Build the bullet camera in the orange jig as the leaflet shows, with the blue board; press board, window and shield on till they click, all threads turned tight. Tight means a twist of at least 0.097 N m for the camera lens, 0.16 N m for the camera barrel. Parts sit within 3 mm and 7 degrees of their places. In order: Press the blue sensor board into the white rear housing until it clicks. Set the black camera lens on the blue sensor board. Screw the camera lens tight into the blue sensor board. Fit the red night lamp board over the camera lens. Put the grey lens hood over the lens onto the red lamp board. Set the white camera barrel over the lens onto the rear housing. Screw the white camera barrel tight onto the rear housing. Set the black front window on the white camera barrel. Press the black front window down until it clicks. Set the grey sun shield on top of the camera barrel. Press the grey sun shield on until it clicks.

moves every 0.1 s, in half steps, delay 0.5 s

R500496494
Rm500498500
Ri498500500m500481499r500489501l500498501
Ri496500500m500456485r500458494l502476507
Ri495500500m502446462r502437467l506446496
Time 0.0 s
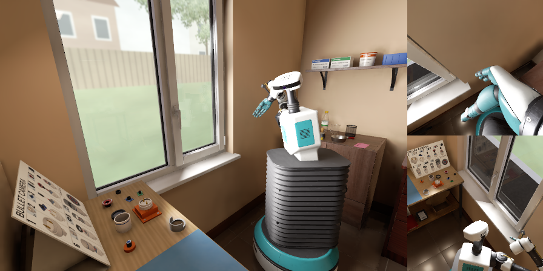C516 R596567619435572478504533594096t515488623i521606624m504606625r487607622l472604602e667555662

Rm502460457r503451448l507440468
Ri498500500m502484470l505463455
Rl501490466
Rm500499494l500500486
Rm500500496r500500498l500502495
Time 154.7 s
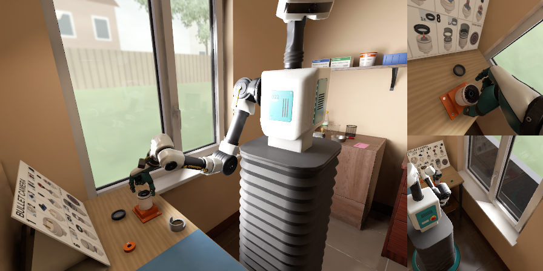C516 R432602421499600500406500533053t515500624i515593626m507543570r490541560l478541555e516590452

R458558490495502513500r500500502l500500501
R479554495498502510500r500500502
R493540498
R503524500
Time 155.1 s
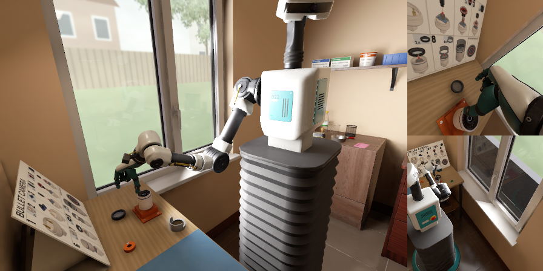C516 R413602417490599498407492535052t515501624i515593626m507543574r490541563l479539559e506584449

R503510500
R503502500
hold
hold
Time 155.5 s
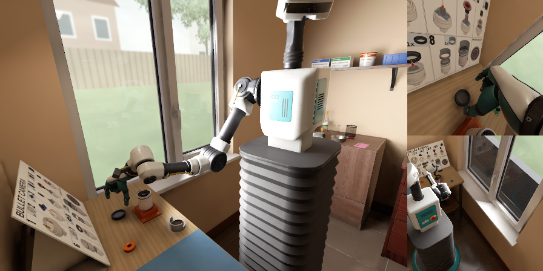C516 R408612417485599497408487536052t515501624i515593626m507543574r490541565l478539560e506584449

hold
hold
hold
hold
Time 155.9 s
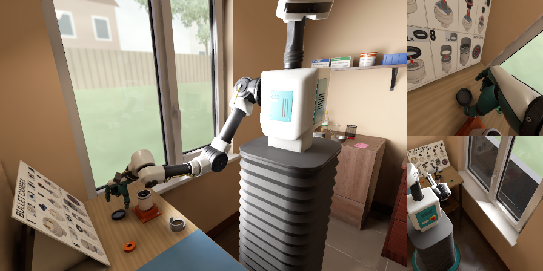C516 R408613417485599497408487536052t515501624i515593626m507543574r490541565l478539560e507585450

R504494499
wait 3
R500504500500500497500t500503500i500497500
R497514500502500493500
R494526500502500487500
R493534498503500483500t500504500i500498500
R496532498505500485500t500501500i500499500
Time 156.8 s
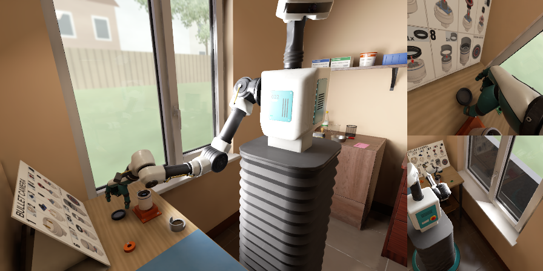C516 R408613417485599497408487536052t515501624i515592626m507543574r490541565l478539560e507585450

R500526500505500487500t501506500i501495500m500500499l501500499
R503520500502500493500t500499500i500500499m500501500l501500500
R503516500t500498500
R503510500i500503500
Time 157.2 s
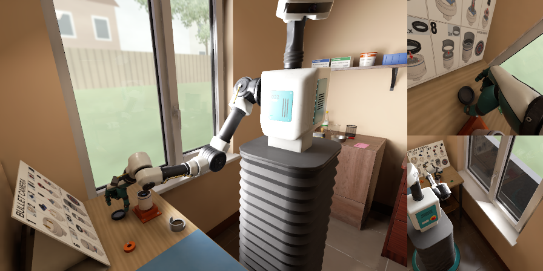C516 R407619416494600498407495536047t515505624i515589626m507543574r490541565l478539560e504582448

R501506499
hold
hold
hold
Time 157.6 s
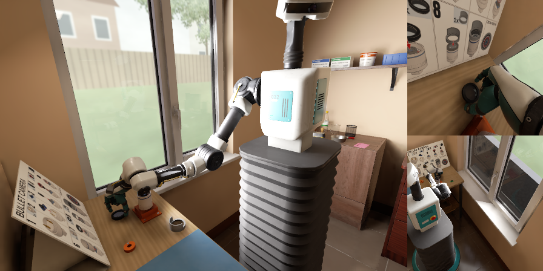C516 R407625416500600500407500536046t515505625i515588625m507544574r490541565l479539560e502580446

Rt500504500i500496500
hold
Rt500504500i500496500
Rt500504500i500496500
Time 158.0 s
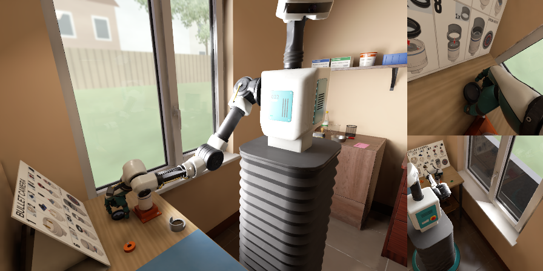C516 R407625416500600500407500536047t515505625i515589626m507544574r490541565l479539560e502580446

Ri500496500
Rt500503500i500496500
Rt500503500i500495500
Rt500503500i500495500
Rt500503500i500495500
Rt500500499i500499500
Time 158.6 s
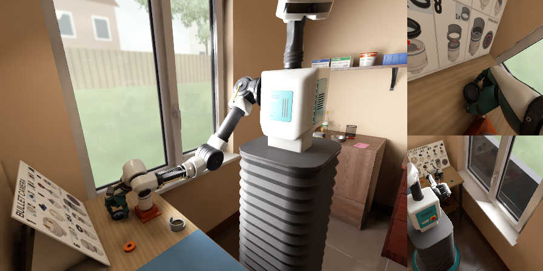C516 R407625416500600500407500536038t515510625i515583626m507544574r490541565l479539560e502580446

Rt501508499i501492499m500500499r500500499l500500499
Rt501516498i501485497m500500497r500500497l500500497
R503494500t501521497i502480496
R503486500m500500497r500500497l501500497
R504474502t501522497i502480496m500500497r500500497
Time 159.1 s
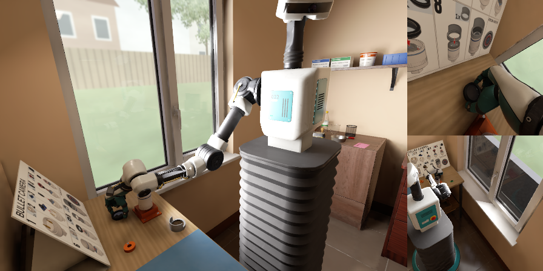C516 R407625416500600500407500536034t515512624i515578626m507544574r490541565l479539560e502580446

R504452502m500500497l501501498
R510430502m500500497r500500497l500500498
R520410503500498500500
R534402504t502521496i502479496m500500497r500501497l500500498
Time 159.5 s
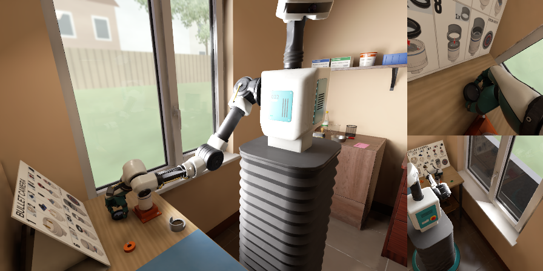C516 R407625416500600500407500536031t515514624i515576625m507544571r490541562l479539557e502580446

R555408509
R575424512501498499500m500500497l500501498
R590454517
R593482517m500501498r499501499l500501499
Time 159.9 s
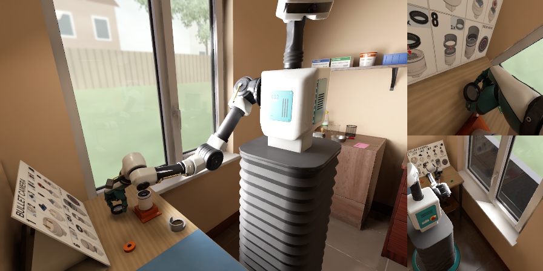C516 R409612417499600500406499535031t515514624i515577625m507544567r490540559l479539554e502580447

R576508514
R551520507
R525520504
R511512500
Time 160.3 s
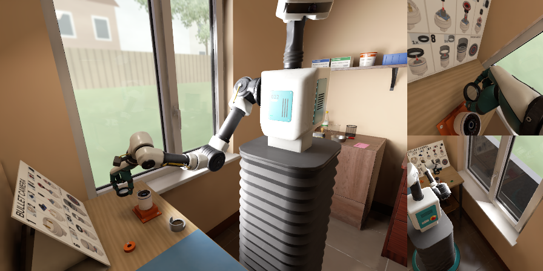C516 R420597419499600500406499534031t515515624i515577625m507544564r490541557l479540552e507585449

R504504499
hold
hold
hold
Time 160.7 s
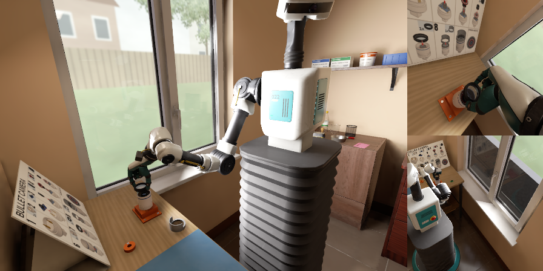C516 R433599421499600500406499534031t515515624i515577625m507545563r490542556l478541551e516590451

hold
hold
hold
R503498500
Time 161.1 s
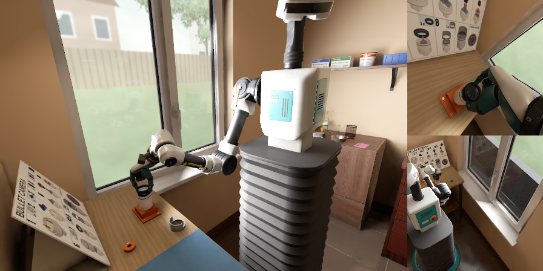C516 R434601421500600500406500534031t515515624i515577625m507545563r490542556l478541551e517590451

R501500501
R501504501499500501500
R503504500
R503504500
R501504499
R501504499
R504504499
R504504499
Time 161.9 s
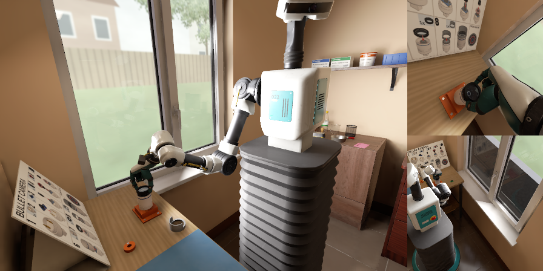C516 R434602421499600499406500534031t515515624i515577625m507545563r490542556l478541551e517590452

R503504500
hold
hold
hold
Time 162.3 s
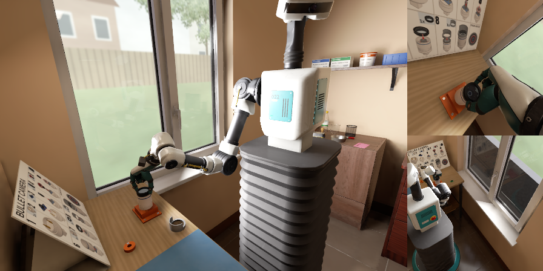C516 R434604421499600499406500534031t515515624i515577625m507545563r490542556l478541551e518590452

Rt500510499i501489499
Rt500499500i500499500
R501496499500498500500t500498500i500502500
R501494499t500496500i500504500
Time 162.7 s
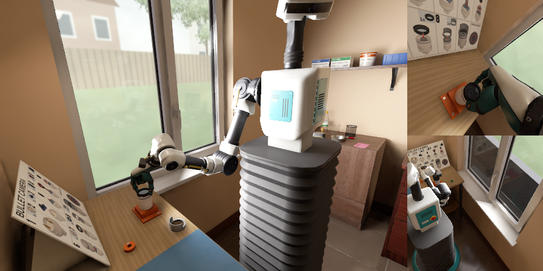C516 R434604421499600499406500534034t515513624i515578626m507545563r490542556l478541551e518591452

R503486500t500494500i500508500m500499503r500499502l500500502
R501478501t500495500m500499506r500499504
R490474504t500498500i500503500l501499505
R477476511m500500506r500499506l500499503
R467484517m500500505
R463494519501500499500m500500505r500500504l500500502
R471502513r500500502
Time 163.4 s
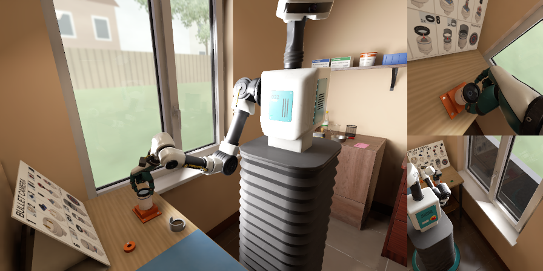C516 R433602421499600499406500533042t515507624i515586626m507544567r490541559l478541553e517590452

R483508508r500500502
R494512503l501500502
R501512501
R503512500
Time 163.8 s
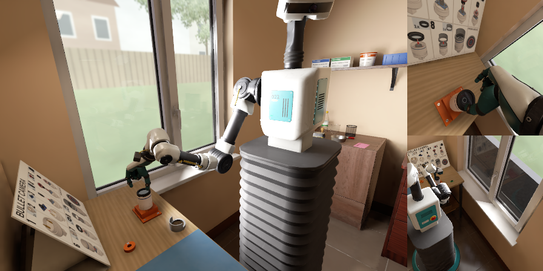C516 R426600425500600500406500533042t515508624i515585626m507544573r490540565l478540557e511588455

R503514500t500501500l500499501
R503520500
R503524500
R503524500
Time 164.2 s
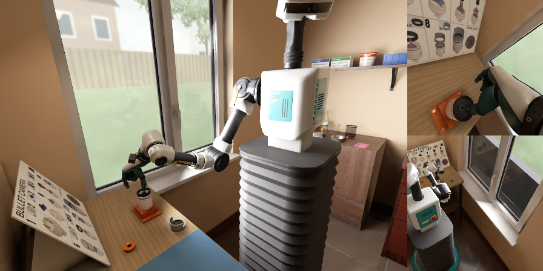C516 R424602425500600500406500533042t515508624i515585626m507544574r490540566l479540559e509587456

Rt501502501
R504512499
R506502500t501503501
R504490499
